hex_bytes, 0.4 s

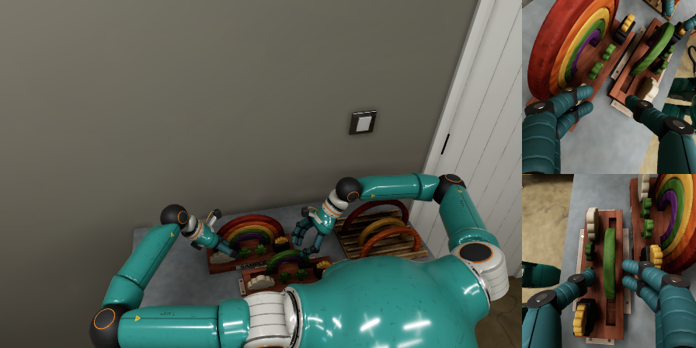R 114 900 765, -55 82 -18, -26 4 96, 32, tips 0 -25 145, 12 24 146, -12 24 147. L -104 902 755, 55 81 21, 63 -23 -75, 40, tips 0 29 146, 12 -28 147, -12 -28 147. Base. Camera 1016, 0 63 78, 100 1 0

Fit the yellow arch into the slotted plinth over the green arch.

52E83E43F7DB803826CB980080B8058007EC8038007FF801800800800800800800AEC800800800800800800800800800800800800
